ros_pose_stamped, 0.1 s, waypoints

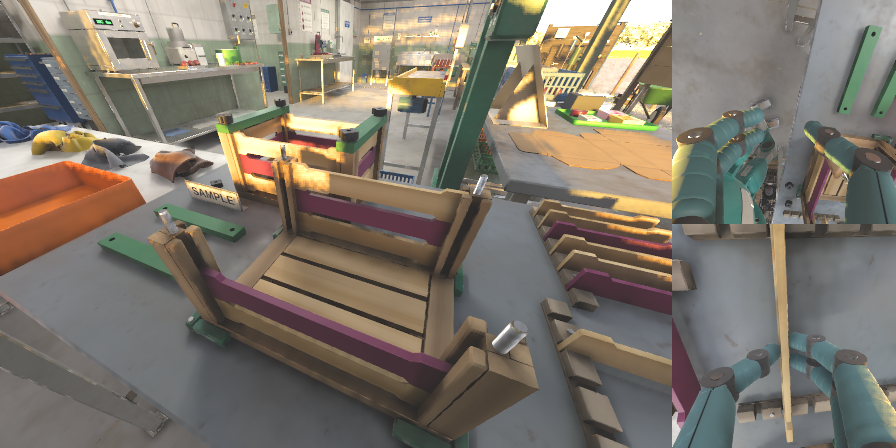R 231 -401 42, -9 6 -99, -88 46 11, 6, tips 0 -12 146, 12 11 147, -12 11 147. L 298 329 252, 0 0 -100, 93 -36 0, 39, tips 0 29 145, 12 -27 146, -12 -28 147. Base. Head -5 38. Camera 193 -8 293, 78 -7 -62, -9 -100 0
right_pose: {position: {x: 0.2315, y: -0.4006, z: 0.0418}, orientation: {x: 0.517, y: -0.854, z: -0.051, w: 0.022}}
right_gripper: {position: 0.0060}
right_thumb: {thumb_x: 0.0000, thumb_y: -0.0117, thumb_z: 0.1462}
right_index: {index_x: 0.0115, index_y: 0.0115, index_z: 0.1471}
right_middle: {middle_x: -0.0115, middle_y: 0.0113, middle_z: 0.1467}
left_pose: {position: {x: 0.2985, y: 0.3288, z: 0.2524}, orientation: {x: 0.826, y: 0.564, z: 0.002, w: 0.001}}
left_gripper: {position: 0.0394}
left_thumb: {thumb_x: 0.0000, thumb_y: 0.0290, thumb_z: 0.1451}
left_index: {index_x: 0.0115, index_y: -0.0275, index_z: 0.1462}
left_middle: {middle_x: -0.0115, middle_y: -0.0276, middle_z: 0.1468}
base: {forward: 0.0000, left: 0.0000, turn_left: 0.000}
head: {pan: -0.088, tilt: 0.664}

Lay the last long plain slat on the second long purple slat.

right_pose: {position: {x: 0.2316, y: -0.4010, z: 0.0427}, orientation: {x: 0.524, y: -0.850, z: -0.050, w: 0.021}}
right_gripper: {position: 0.0000}
right_thumb: {thumb_x: 0.0000, thumb_y: 0.0074, thumb_z: 0.1361}
right_index: {index_x: 0.0115, index_y: -0.0025, index_z: 0.1405}
right_middle: {middle_x: -0.0115, middle_y: -0.0006, middle_z: 0.1412}
left_pose: {position: {x: 0.2987, y: 0.3285, z: 0.2519}, orientation: {x: 0.828, y: 0.560, z: 0.003, w: -0.001}}
left_gripper: {position: 0.0389}
left_thumb: {thumb_x: 0.0000, thumb_y: 0.0291, thumb_z: 0.1451}
left_index: {index_x: 0.0115, index_y: -0.0276, index_z: 0.1462}
left_middle: {middle_x: -0.0115, middle_y: -0.0277, middle_z: 0.1467}
base: {forward: -0.0001, left: -0.0001, turn_left: 0.000}
head: {pan: -0.071, tilt: 0.661}
